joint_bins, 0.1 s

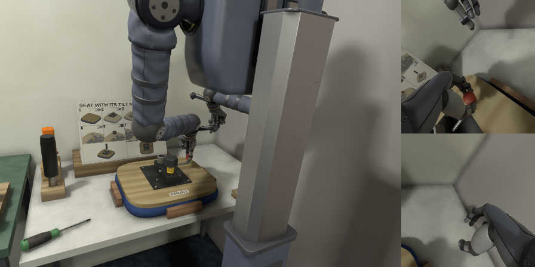R joints 20 19 -34 91 -10 -95 83, 530 -244 221, 0 0 -100, 57 -82 0, 41, tips 15 19 124, 24 75 125, 6 75 125, -10 40 66, -22 39 59. L joints 17 -1 -55 72 -10 -52 40, 463 -86 121, 0 0 -100, -93 36 -1, 22, tips 15 -26 124, 23 -63 125, 6 -63 124, -10 -43 56, -22 -42 51. Torso joints 924. Base. Camera -484 408 589, 82 -47 -31, -47 -88 8

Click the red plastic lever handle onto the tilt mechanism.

128 128 128 128 128 128 128 107 128 128 128 128 128 128 128 128 128 128 128 128 128 128 128 128 128 128 130 129 126 127 18 128 128 128 128 128 128 128 128 128 128 128 128 128 128 128 128 128 128 128
